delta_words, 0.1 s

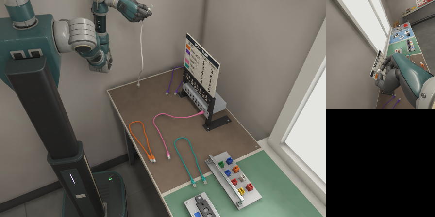R -56 565 1104, 83 42 37, 39 5 -92, 2, tips 18 35 106, 19 58 108, 6 46 63, -10 44 55, -22 42 51. Base. Camera 1908, 0 73 68, 100 0 0

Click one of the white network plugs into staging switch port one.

R left 9 down 35 away 10 ccw 3 tipright 1 close 2t501509495i501491494m500500500r499499500l500500500 B500500500
